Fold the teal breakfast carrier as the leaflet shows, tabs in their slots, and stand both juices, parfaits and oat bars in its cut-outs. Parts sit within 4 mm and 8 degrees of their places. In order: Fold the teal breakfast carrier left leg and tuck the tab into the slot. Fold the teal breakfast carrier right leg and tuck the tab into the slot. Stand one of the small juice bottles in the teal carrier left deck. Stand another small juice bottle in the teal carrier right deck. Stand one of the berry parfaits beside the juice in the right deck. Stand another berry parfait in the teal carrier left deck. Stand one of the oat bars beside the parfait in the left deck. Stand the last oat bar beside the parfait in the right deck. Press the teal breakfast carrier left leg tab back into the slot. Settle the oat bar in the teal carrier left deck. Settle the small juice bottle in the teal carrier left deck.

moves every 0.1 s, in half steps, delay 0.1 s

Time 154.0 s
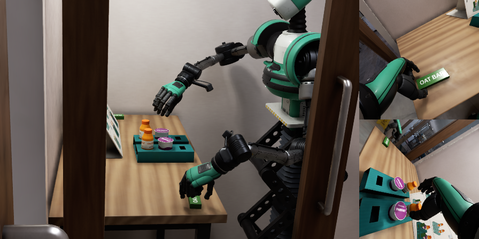C517 R495637716457588480473467410067t515505625i521588625m504587625r488589622l473587609e561594821 L523668597498596528600500505035t515487625i515418626m506457575r490460566l479461560e614638630

L500518504t500498500i500503500
hold
Lt501497500i501507499m500500499r500500499l500500499
Lt500501500i500502500
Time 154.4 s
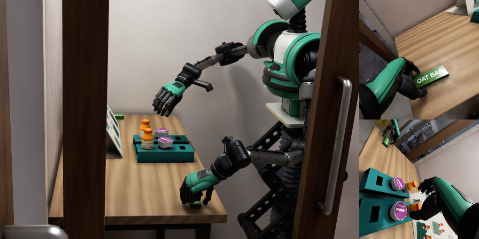C517 R495637716457588480473467410067t515505625i521588625m504587625r488589622l473587609e561594821 L523672598498596528600500505031t515485625i515422626m506457575r490460566l479461560e615639631

Lt500496500i500505500r499500500
Lt500496500i500504500
Lt500495500i500506500m500500501r500500501
Lt500495500i500505500l501500500
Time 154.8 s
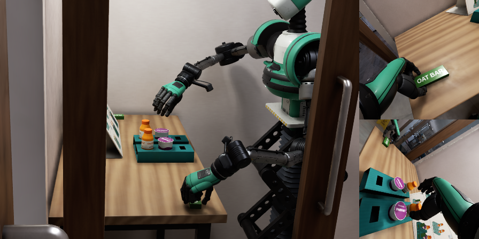C517 R495637716457588480473467410067t515505625i521588625m504587625r488589622l473587609e561594821 L523672598498596528600500505024t515481625i515428626m506457574r490460566l478461559e615639631

Lt500495500i500505500
Lt500495500i500506500
Lt500497499i500504499
Lt500490498i501510497m500500498r500500498l500500499
Lt501483496i502517495m500500497r500500497l500500497
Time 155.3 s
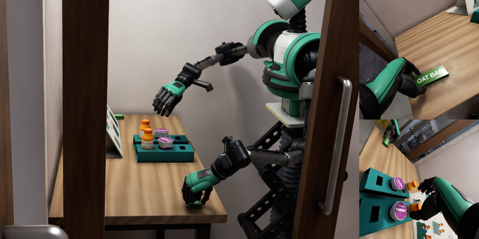C517 R495637716457588480473467410067t515505625i521588625m504587625r488589622l473587609e561594821 L523671598498596528600500505019t515479625i515432626m506457575r490460566l479461559e615639631

Lt502481495i503518494m500500497r500500497l501500497
Lt502480495i503518495m500500497r500500497
Lm500500497r500500497l501499497
Li502519494m500500497r500500497
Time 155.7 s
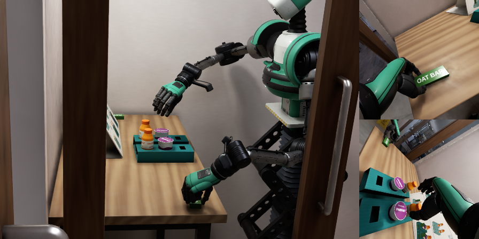C517 R495637716457588480473467410067t515505625i521588625m504587625r488589622l473587609e561594821 L523672598498596528600500505018t515477624i516433625m506457571r490460563l479461556e615639631

Lm500500497r500500497l500500498
L500490502m500500497r500500497l500500498
L498466506498500500500e494500500
L499438518492506499500m500500497r500499498l500499498e494500498
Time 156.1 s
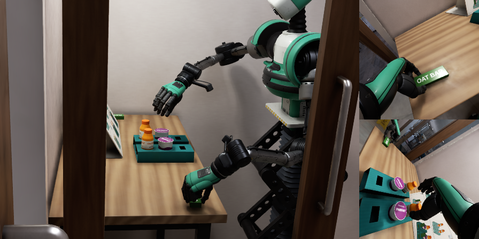C517 R495637716457588480473467410067t515505625i521588625m504587625r488589622l473587609e561594821 L523670598498596528600500505018t515477624i515433625m507457567r490460559l479460553e615639631

L497416540480518499500
L494408563470528500500
L494418583464534502500m500499498r499499499l500499499
L493432599460538505500
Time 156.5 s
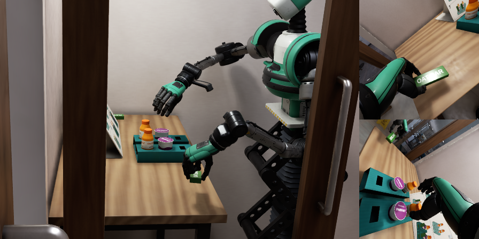C517 R495637716457588480473467410067t515505625i521588625m504587625r488589622l473587609e561594821 L523652608500599511600501490018t515477624i515433625m507456564r491459557l479459551e614639629

L493446609455544509500
L492456615453546513500m500499500r500499499l500499500
L494466617455544517500
L496474619459544521500e508500501
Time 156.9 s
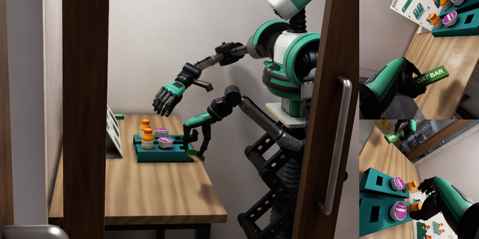C517 R495637716457588480473467410067t515505625i521588625m504587625r488589622l473587609e561594821 L521641630490597478591500459018t515477624i515433625m507455563r490458556l478458551e617638627

L496480619462544525500
L494486619464544527500
L496492619466544530500
L496498615468546534500
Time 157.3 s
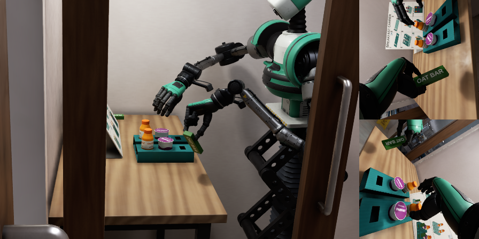C517 R495637716457588480473467410067t515505625i521588625m504587625r488589622l473587609e561594821 L519636656461582459573500432018t515477624i515433625m507455563r490458556l478458551e618637627

L496504613469548538500
L496508611471548542500
L495514609477546544500
L495518599481546543500
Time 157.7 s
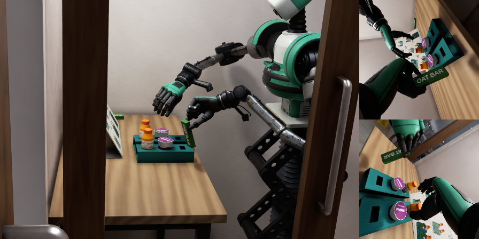C517 R495637716457588480473467410067t515505625i521588625m504587625r488589622l473587609e561594821 L518635681426556462545500411018t515477624i515433625m507455563r490458556l478458551e621637625

L495524579485544543500
L498526554490536537500
L500518524495520520500
L498508504
